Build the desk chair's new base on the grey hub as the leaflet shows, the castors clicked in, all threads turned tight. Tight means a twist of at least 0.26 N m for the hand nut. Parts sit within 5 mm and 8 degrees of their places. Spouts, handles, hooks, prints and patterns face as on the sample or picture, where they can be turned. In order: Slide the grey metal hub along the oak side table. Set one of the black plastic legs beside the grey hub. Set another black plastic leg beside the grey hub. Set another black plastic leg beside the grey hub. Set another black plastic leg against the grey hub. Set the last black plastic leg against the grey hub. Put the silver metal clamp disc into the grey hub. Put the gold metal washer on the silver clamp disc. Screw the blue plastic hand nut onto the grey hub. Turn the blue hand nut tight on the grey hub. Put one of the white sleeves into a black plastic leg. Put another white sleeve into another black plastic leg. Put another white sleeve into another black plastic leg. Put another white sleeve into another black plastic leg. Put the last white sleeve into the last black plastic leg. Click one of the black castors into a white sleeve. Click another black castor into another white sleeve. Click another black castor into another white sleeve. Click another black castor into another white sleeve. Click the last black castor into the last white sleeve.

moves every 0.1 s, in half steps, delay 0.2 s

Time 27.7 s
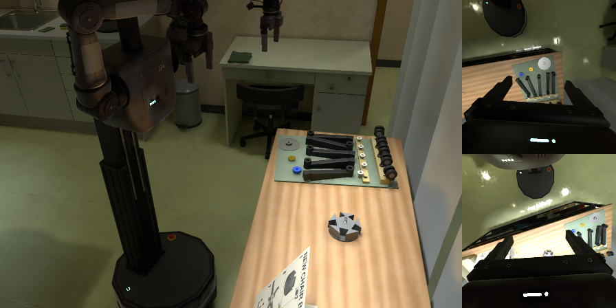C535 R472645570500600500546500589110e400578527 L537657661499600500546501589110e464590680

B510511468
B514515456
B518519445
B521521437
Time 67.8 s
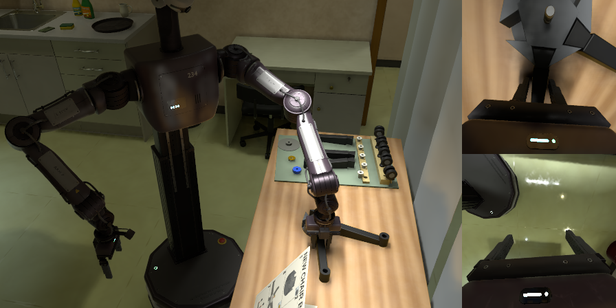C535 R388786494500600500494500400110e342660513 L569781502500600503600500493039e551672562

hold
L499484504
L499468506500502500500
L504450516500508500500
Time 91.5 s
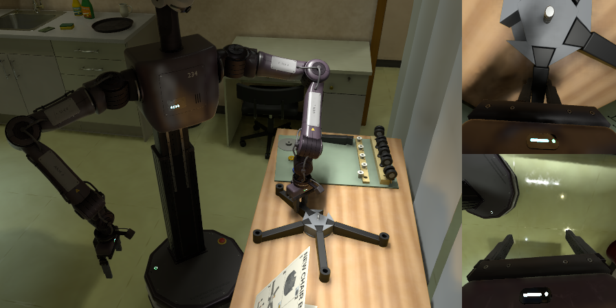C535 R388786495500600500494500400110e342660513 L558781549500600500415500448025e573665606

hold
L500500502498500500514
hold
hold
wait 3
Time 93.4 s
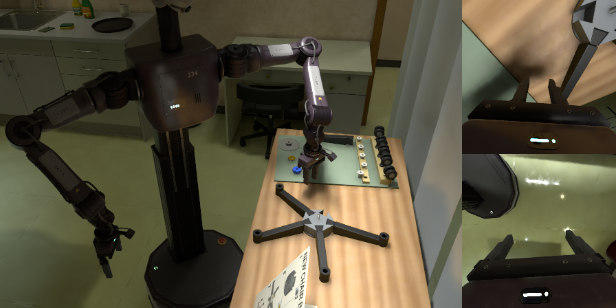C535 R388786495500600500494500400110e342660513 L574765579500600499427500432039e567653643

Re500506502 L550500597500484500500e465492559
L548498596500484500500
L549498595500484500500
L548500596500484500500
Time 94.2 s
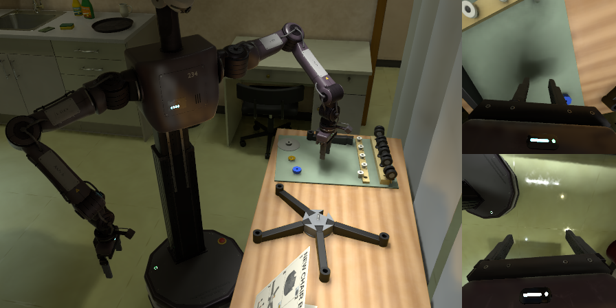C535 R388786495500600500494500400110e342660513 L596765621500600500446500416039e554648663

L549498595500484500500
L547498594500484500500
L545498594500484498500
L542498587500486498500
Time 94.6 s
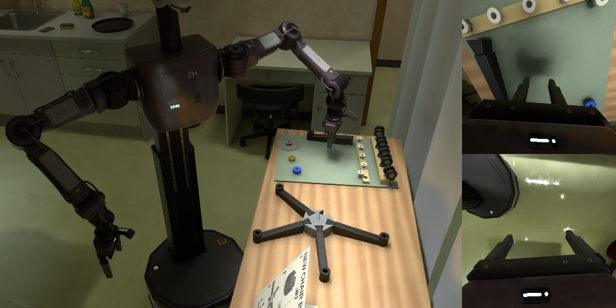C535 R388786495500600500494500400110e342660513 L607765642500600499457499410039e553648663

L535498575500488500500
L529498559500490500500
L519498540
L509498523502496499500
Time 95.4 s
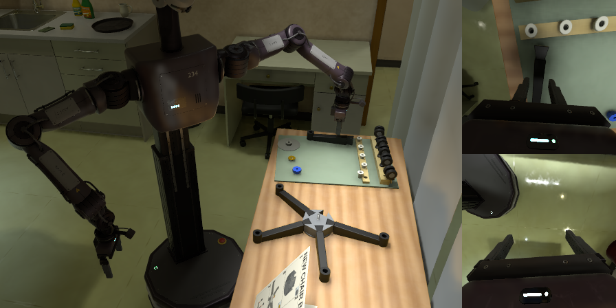C535 R388786495500600500494500400110e342660513 L619765664500600500468500405039e558649659

hold
hold
L494498499
hold
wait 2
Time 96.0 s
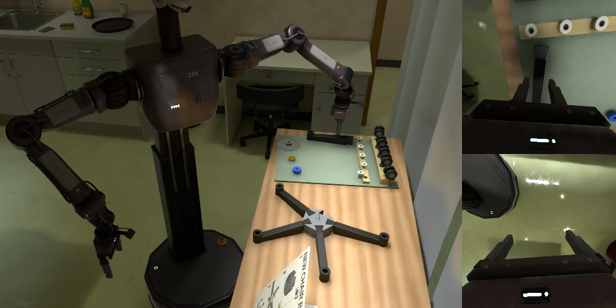C535 R388786495500600500494500400110e342660513 L618765663500600500468500405039e557649659

L498510501
L498526500
L498544500
L498554500
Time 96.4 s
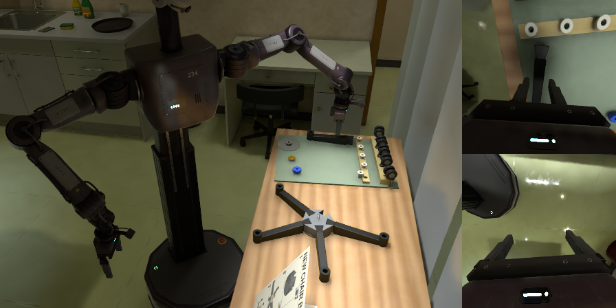C535 R388786495500600500494500400110e342660513 L618768663500600500468500405039e558650658

L498546500498500500500
L498530500
L498512501500500500500
L496502501
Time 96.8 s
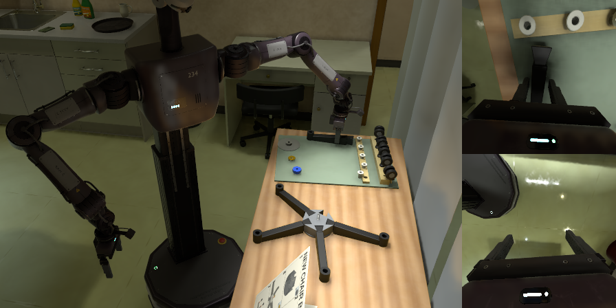C535 R389786495500600500494500400110e342660513 L618778663500600500468500405039e563654651

hold
L498498501500500500461
hold
hold
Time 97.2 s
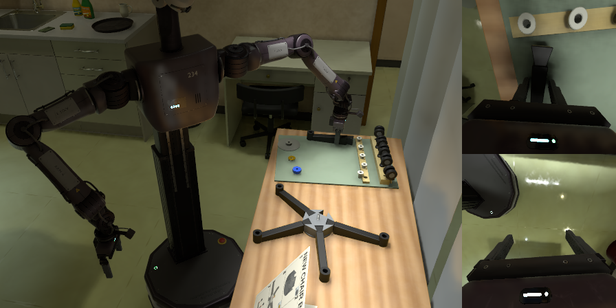C535 R388786495500600500494500400110e342660513 L618778663500600500468500405039e564654650

hold
hold
hold
hold
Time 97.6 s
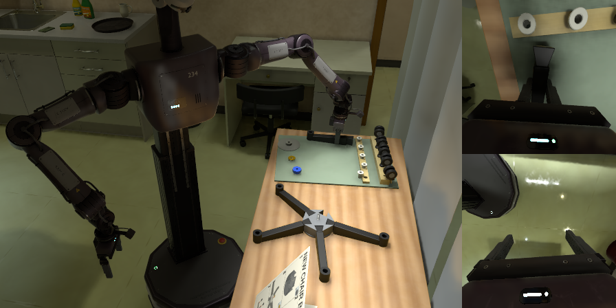C535 R388786495500600500494500400110e342660513 L618779663499600500468500405025e564654650

hold
L498484501e496488507
L497470497500502500500e490480516
L491464477500514500500e488474522
L486464449500528500500e485472517
L482472434500534500500
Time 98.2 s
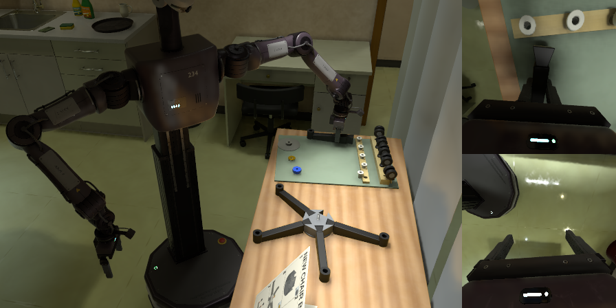C535 R389786495500600500494500400110e342660513 L618775662500600500467500406025e562651653

L481480425500536500500
L480486423500538500500
L480488423500538500500
L480488423500536500500
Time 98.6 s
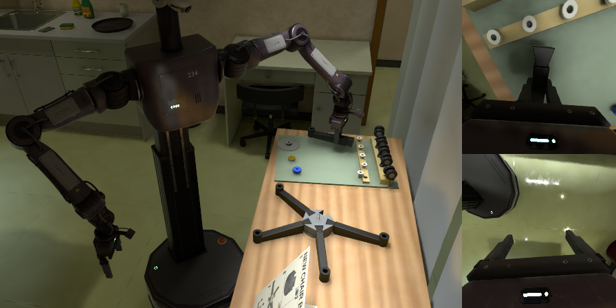C535 R388786495500600500494500400110e342660513 L614770647500600500443500418025e560647655

L478488422500536500500
L478490424500536500500
L480490425500536502500
L480488423500536502500
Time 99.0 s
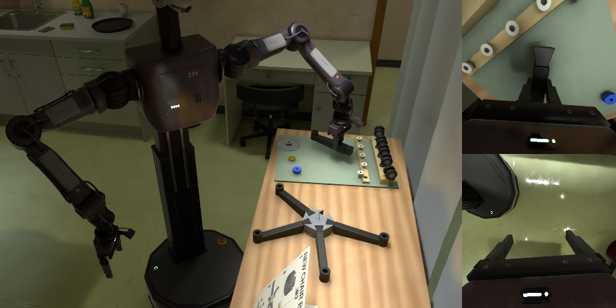C535 R388786495500600500494500400110e342660513 L610768631500600500422501437025e561646654

L480490423500538500500
L478492422500538500500
L478492422500536500500
L480492423500536500500
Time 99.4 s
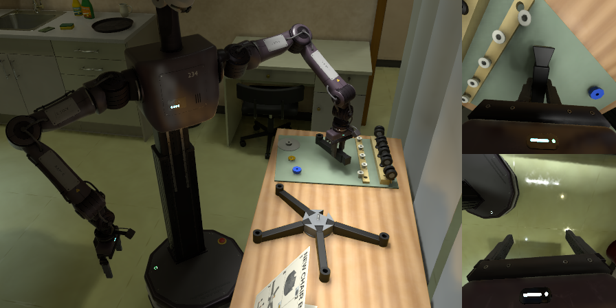C535 R388786495500600500494500400110e342660513 L606766613500600500407500462025e563648650

L480494423500536500500
L480496425500536500500
L478496422500538500500
L478498422500538500500
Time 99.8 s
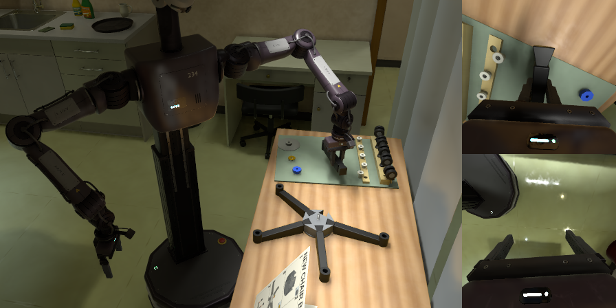C535 R388786495500600500494500400110e342660513 L601765596500600501401500489025e567652644

L478498422500536500500
L480498425500536500500
L480496425500536500500e518518445
L480498423500536500500
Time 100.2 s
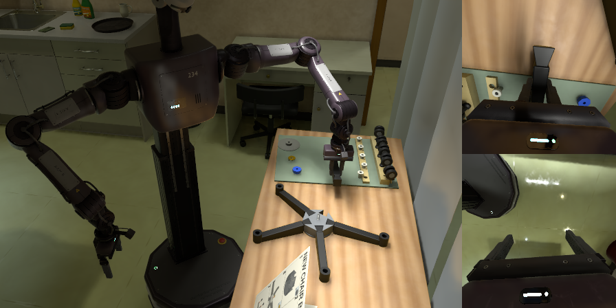C535 R388786495500600500494500400110e342660513 L597765579500600501402500518025e570657635

L482498423500536500500
L481502429500536500500
L480504431500534498500
L483506442500528498500
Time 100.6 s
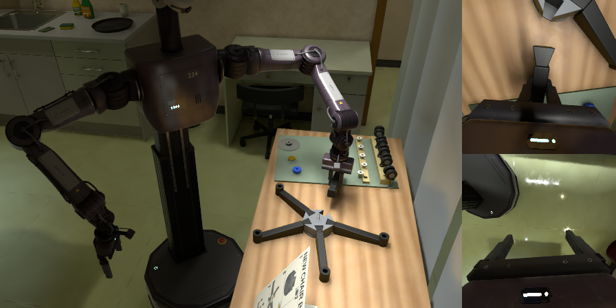C535 R388786495500600500494500400110e341660513 L593766562500600501410499544025e573661622

L486506455500524500500
L491504471500516500500
L494502484498508500500
L497498495498504500500
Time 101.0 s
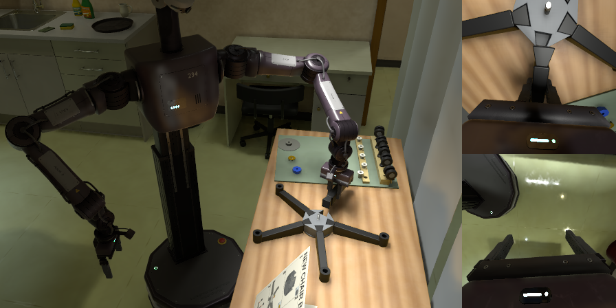C535 R388786495500600500494500400110e341660513 L589768550500600501422499562025e573663613

hold
hold
hold
hold
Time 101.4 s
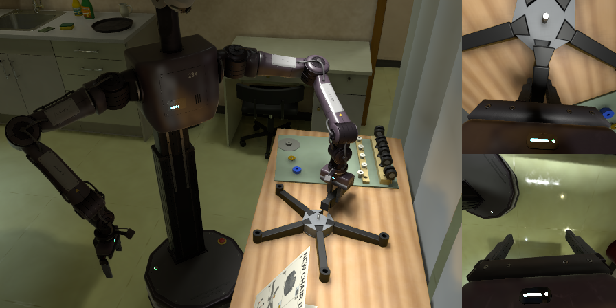C535 R388786495500600500494500400110e341660513 L589768549500600500423500564025e573664613

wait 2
L495500497
L492500492502500500500
L494502492
L497504495500500500500
L496510499
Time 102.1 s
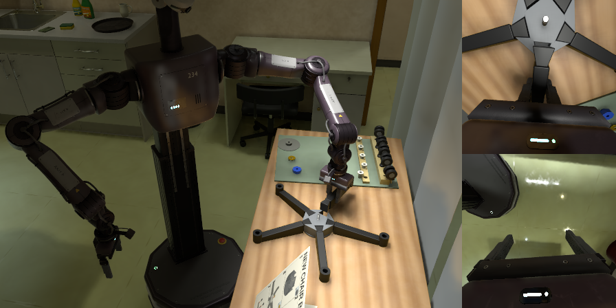C535 R388786495500600500494500400110e341660513 L588768547500600501423499564025e573664610

L498514501
L499516504
L499516504
L500520502
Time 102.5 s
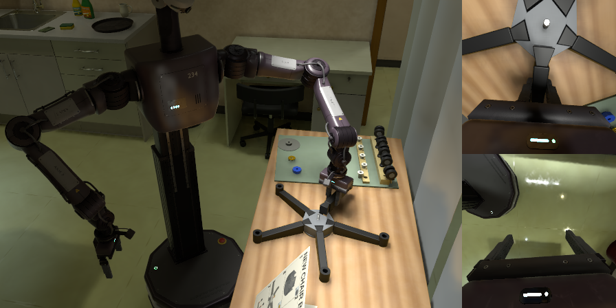C535 R388786495500600500494500400110e341660513 L588771547499600501423499564025e573666609

L498526500
L498526501
L499524504
L500518502
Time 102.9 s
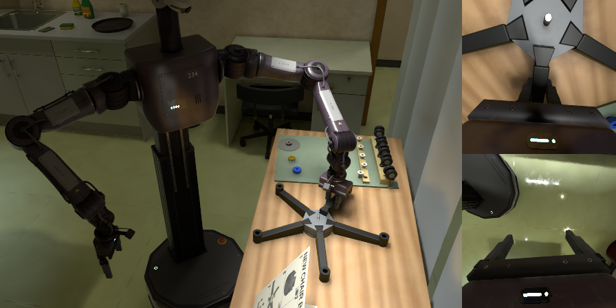C535 R388786495500600500494500400110e341660513 L588777547499600501423499564025e572668607

L498510501
hold
hold
L500500502
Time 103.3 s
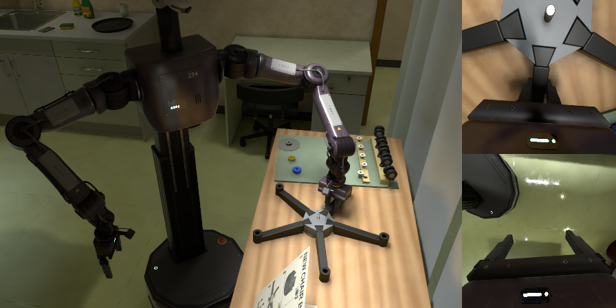C535 R388786495500600500494500400110e341660513 L588781547500600501423499564025e572669606

hold
L500500502500500500514
hold
hold
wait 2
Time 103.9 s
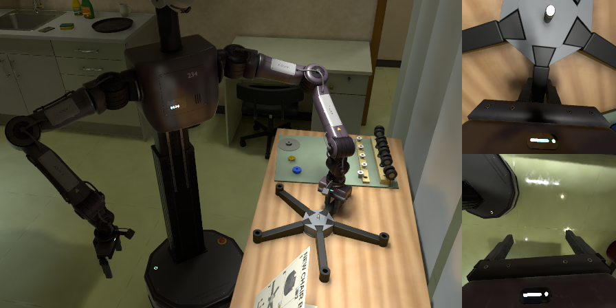C535 R388786495500600500494500400110e341660513 L588781547500600501423499564029e572669606

hold
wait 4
L501498502
hold
hold
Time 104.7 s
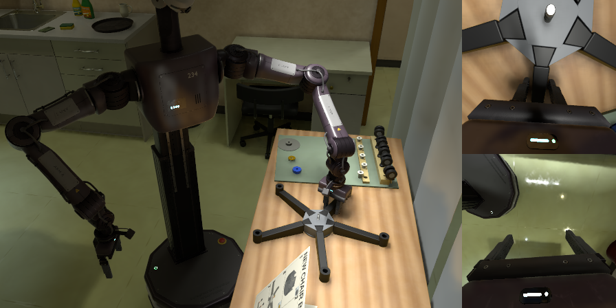C535 R388786495500600500494500400110e341660513 L588781547500600501423499564039e572669606

hold
L500484502
L498464501500498500506
L497442505500492500500
L494432517500484500500
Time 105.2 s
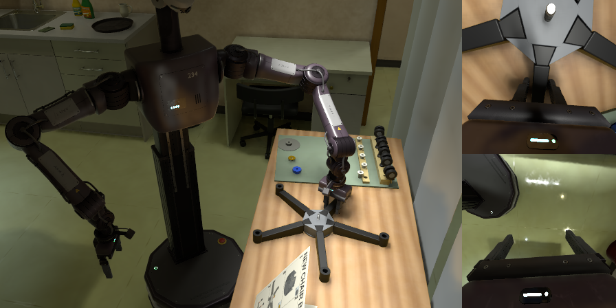C535 R388786495500600500494500400110e341660513 L588778547500600501423499564039e573668608

L486450554500476500500
L478476589500470500500
L473492609500466500500
L473496609498466500500
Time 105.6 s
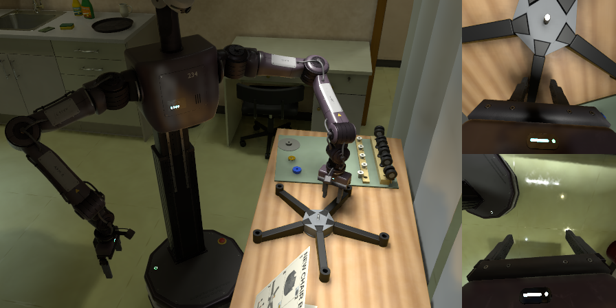C535 R388786494500600500494500400110e341660513 L586767555500600501415499552045e573662622

L471498608500468502500
L471500608500468502500
L471500606500466500500
L471498608500466500500
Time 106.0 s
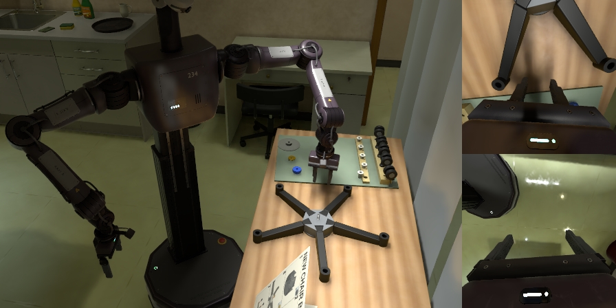C535 R388786495500600500494500400110e341660513 L581766579500600500404500529045e568654641

L473498609500468500500e458460568
L473500609500468500500
L471500606500466500500
L471502608500468500500
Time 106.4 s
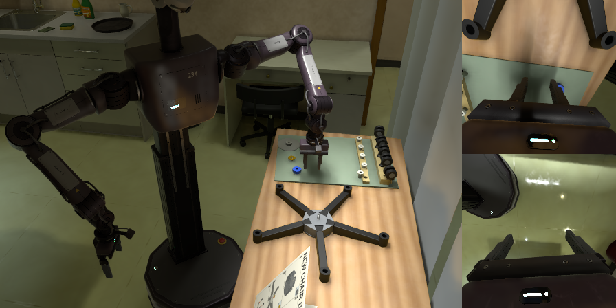C535 R388786495500600500494500400110e342660513 L575766602500600500400500504045e559644656

L473502607500468500500
L473504609500468500500e452464537
L471504608500466500500e450470535
L471504606500466500500e453474530
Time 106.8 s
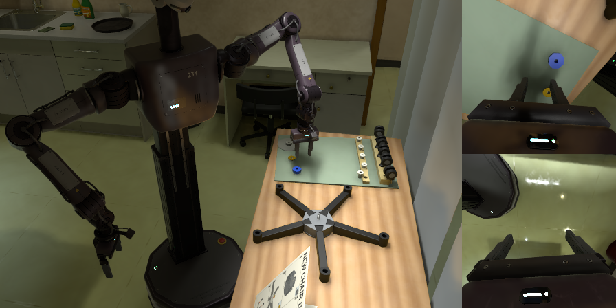C535 R388786495500600500494500400110e342660513 L569767626500600500402500479045e549635666

L473504607500468500500
L475504599500470500500
L479504583500474500500
L483502568500480500500e474494514
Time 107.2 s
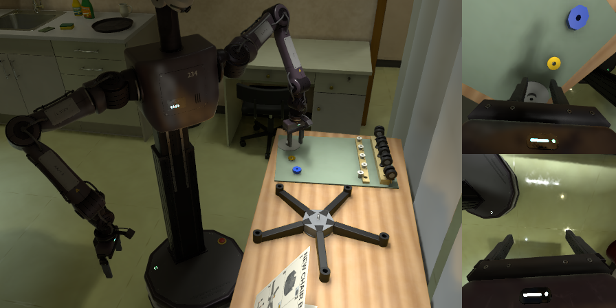C535 R388786495500600500494500400110e342660513 L564768649500600500411500455045e540630671

L488500547500486500500
L491500527500492498500
L497500514
L499500504500500500500
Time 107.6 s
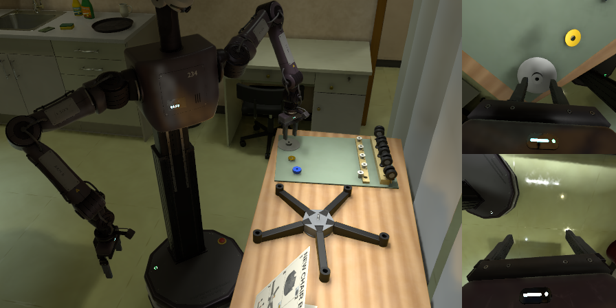C535 R388786495500600500494500400110e342660513 L561769662500600500418500443045e535629673

hold
hold
hold
L499510504
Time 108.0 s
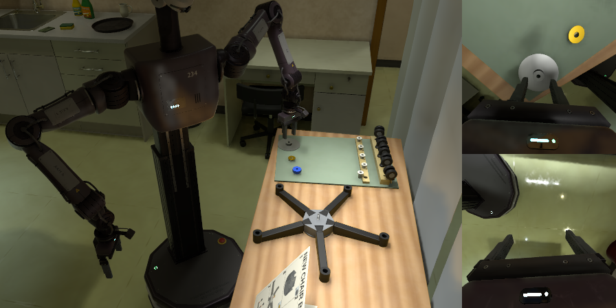C535 R388786495500600500494500400110e342660513 L561769663500600500418500443045e536629673

L499522506
L499536504
L500542502
L500536502e517532498
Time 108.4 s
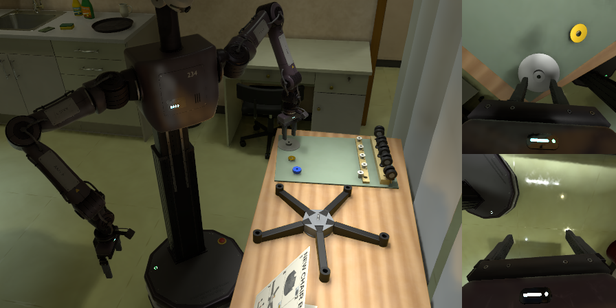C535 R388786495500600500494500400110e342660513 L561772663500600500418500443045e538632673

L500524500
L498512500
hold
hold
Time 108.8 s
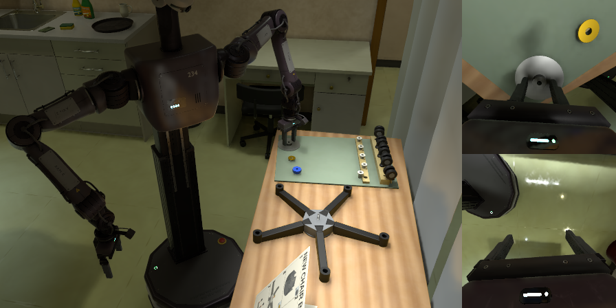C535 R388786495500600500494500400110e342660513 L561779663500600500418500443045e541637672

L500498502500500500460
L500500502500500500460
L500500502500500500460
hold
L498498501500500500460
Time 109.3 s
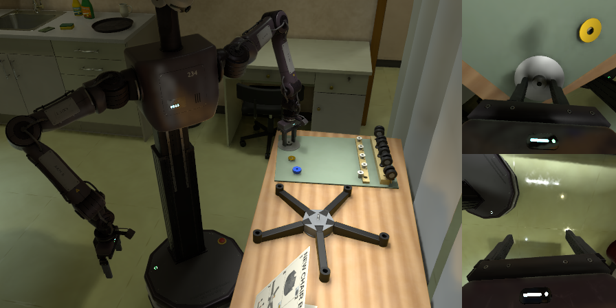C535 R388786495500600500494500400110e342660513 L561780663500600500418500443041e542637672

hold
hold
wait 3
L499486498
L500474490500502500500
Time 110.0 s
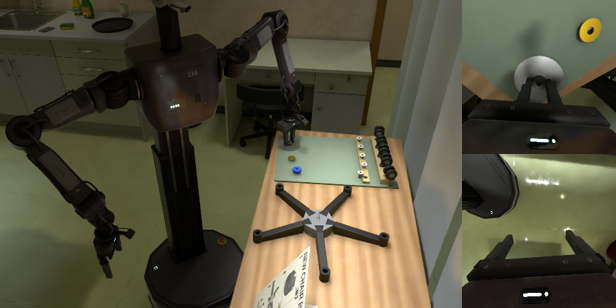C535 R388786495500600500494500400110e342660513 L561780663500600500418500443029e541637672

L501466461500506500500
L505464431500510500500e497484497
L506468409500512500500e506494493
L508472401500512500500e517502488
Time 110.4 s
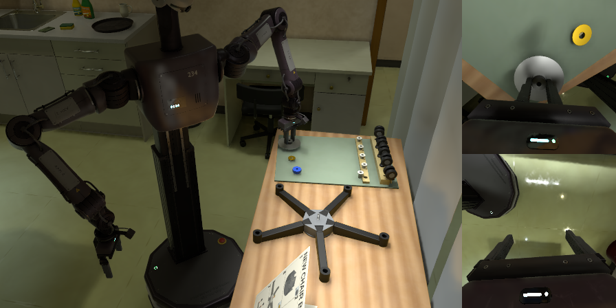C535 R388786495500600500494500400110e342660513 L561774657500600500416500445029e540633672

L508476401500512500500e524510485
L508476401500514500500e524518487
L507476399498514500500
L507476399498512500500
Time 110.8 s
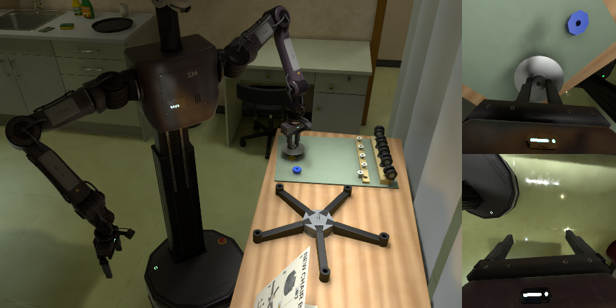C535 R388786495500600500494500400110e342660513 L563769636500600501412500453029e545635669

L509480399500512500500
L509482399500514500500
L509486399500514500500
L507488399500512500500
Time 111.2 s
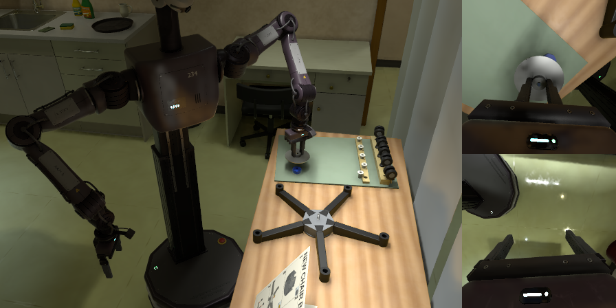C535 R388786495500600500494500400110e342660513 L565764613500600501407500463029e554641662

L507492399498512500500
L509494399498514500500
L509496397500514500500
L507496397500512500500
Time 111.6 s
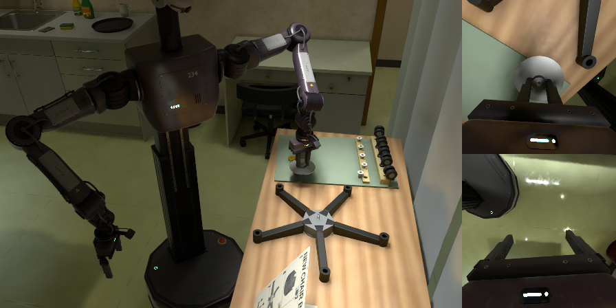C535 R388786495500600500494500400110e342660513 L567762591500600500404500472029e565650649

L507498397498512500500
L509498399499512498500e529526410
L508496403500512498500e522524404
L508494409500512500500e514522411
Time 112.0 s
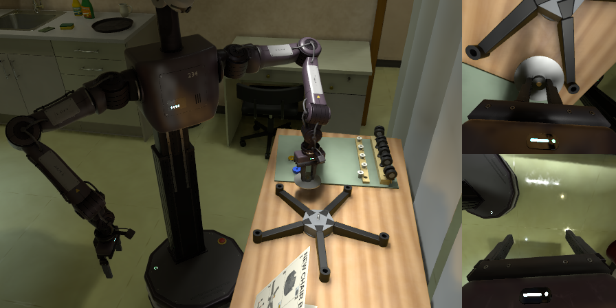C535 R388786495500600500494500400110e341660513 L568762567500600500402500482029e572658630

L504500427500510500500
L504498441498508500500
L503496462498506500500
L501496478
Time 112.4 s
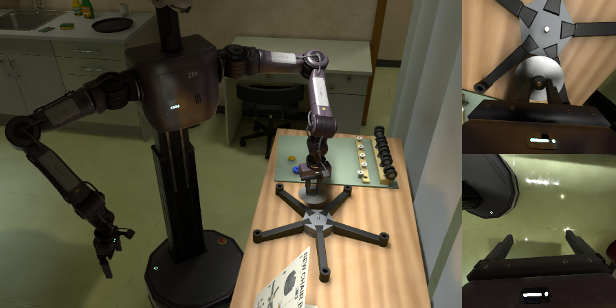C535 R388786494500600500494500400110e341660513 L570762549501600501401501490029e574662614

L500496492
hold
L500498502
hold
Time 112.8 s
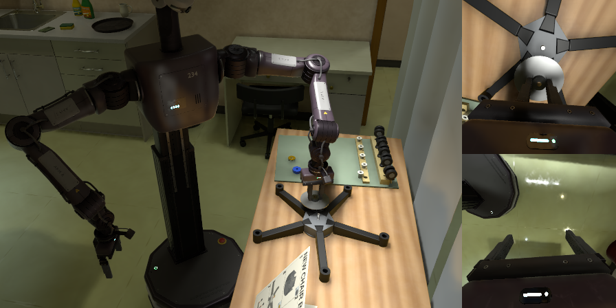C535 R388786495500600500494500400110e341660513 L570762544501600500400501492029e574662612

hold
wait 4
L500498482
L501498461
L501498453500502500500
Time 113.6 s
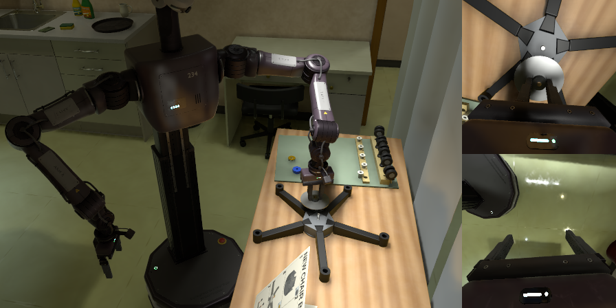C535 R388786495500600500494500400110e341660513 L570762543500600500400500492029e574662610

L503498453
L503498453
L502498457500500500500
L501500471
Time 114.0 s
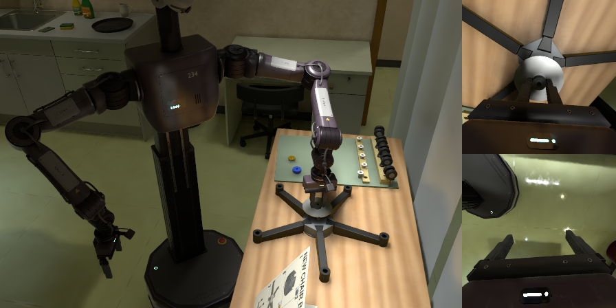C535 R388786494500600500494500400110e341660513 L571763532500600500400500492029e572664600

L501504488
L500510498
L500514502
L500522502
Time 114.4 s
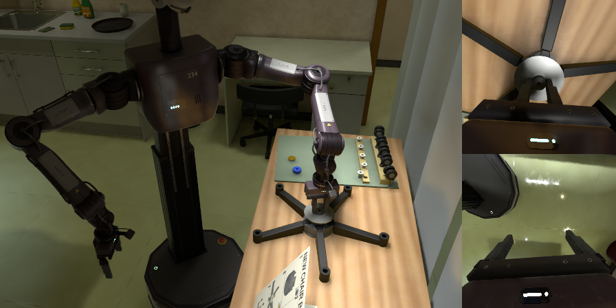C535 R388786495500600500494500400110e341660513 L571764527500600500400500492029e571666595

L499528504
L499524504
L500514502
L500506502
